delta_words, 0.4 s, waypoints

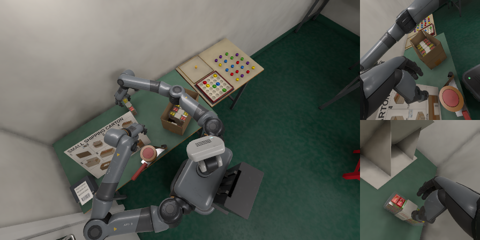R -421 1049 598, 1 100 1, -78 1 -62, 43, tips 17 17 123, 26 76 125, 6 77 125, -13 40 67. L -243 888 284, -4 100 -8, -45 -9 -89, 43, tips 17 -17 123, 26 -77 125, 6 -77 124, -13 -40 67. Base. Camera 1968, -2 92 40, 100 2 0

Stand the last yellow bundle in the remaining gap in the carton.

R right 11 down 29 away 5 cw 1 open 10t500495500i500505500m500505500r500500500 L right 0 open 1t500500500i500500500r500500500 B500500500
